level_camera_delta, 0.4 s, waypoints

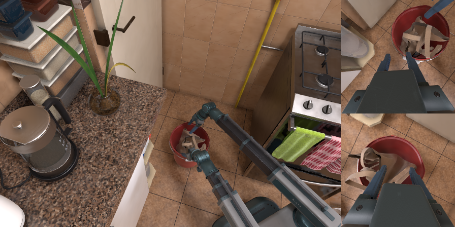R 159 1342 854, -39 92 -3, -7 0 100, 59. L 125 1318 656, -25 82 52, 90 0 43, 40. Camera 1717, 2 81 59, 100 -2 0

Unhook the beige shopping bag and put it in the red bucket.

R508485463499505516521 L500500500500500500500
